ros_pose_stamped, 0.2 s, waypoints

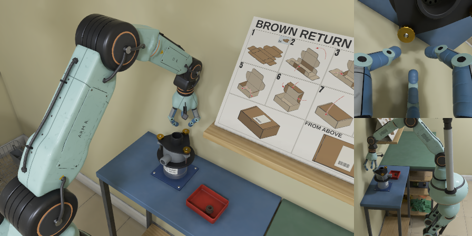R 561 21 195, 16 10 -98, -10 99 9, 43, tips 0 -30 147, 26 15 147, -25 15 146. Base. Camera -158 -442 834, 66 46 -59, 59 -81 4
pose: {position: {x: 0.5610, y: 0.0210, z: 0.1947}, orientation: {x: -0.048, y: 0.995, z: 0.048, w: 0.080}}
gripper: {position: 0.0430}
thumb: {thumb_x: 0.0000, thumb_y: -0.0297, thumb_z: 0.1467}
index: {index_x: 0.0255, index_y: 0.0146, index_z: 0.1466}
middle: {middle_x: -0.0252, middle_y: 0.0151, middle_z: 0.1461}
base: {forward: 0.0000, left: 0.0000, turn_left: 0.000}

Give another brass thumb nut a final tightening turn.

pose: {position: {x: 0.5622, y: 0.0205, z: 0.1806}, orientation: {x: -0.050, y: 0.994, z: 0.046, w: 0.082}}
gripper: {position: 0.0432}
index: {index_x: 0.0260, index_y: 0.0151, index_z: 0.1458}
middle: {middle_x: -0.0255, middle_y: 0.0153, middle_z: 0.1461}
base: {forward: 0.0001, left: 0.0000, turn_left: 0.000}
